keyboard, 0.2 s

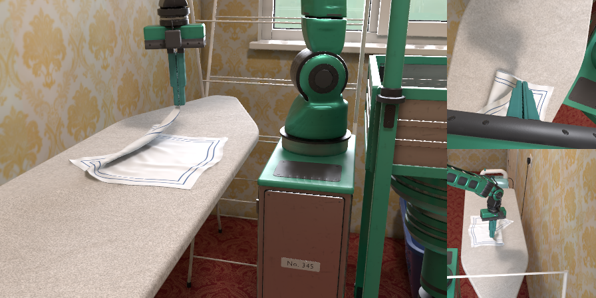R -99 244 1074, 4 100 1, 100 -4 -4, 1. Camera 1171, 0 32 95, 100 0 0

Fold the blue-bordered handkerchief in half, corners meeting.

> d12 f4 s3 q3 x1
